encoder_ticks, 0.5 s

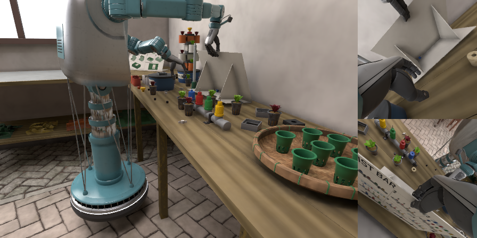R joints 95 29 -82 56 -90 101 39, 601 -274 1014, 48 -9 -87, -86 16 -49, 0, tips 15 39 124, 26 50 125, 8 51 125. L joints 62 -5 -87 91 12 -90 80, 439 -133 883, 12 -2 -99, -98 18 -12, 50, tips 15 -14 125, 24 -79 126, 6 -79 126. Torso joints 318. Base. Camera -320 -1167 1078, 56 76 -34, 81 -59 1
3131,2373,1114,2689,1020,3201,2490,0,15,39,124,26,50,125,8,51,125,2756,1987,1061,3082,2183,1027,2964,50,15,-14,125,24,-79,126,6,-79,126,318,0,0,2048

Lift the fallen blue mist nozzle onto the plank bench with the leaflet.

3120,2401,1117,2750,1022,3191,2523,0,18,70,108,19,36,118,5,38,117,2735,1931,1054,2867,2212,1177,2931,50,15,-14,125,24,-79,126,6,-79,126,318,0,0,2048
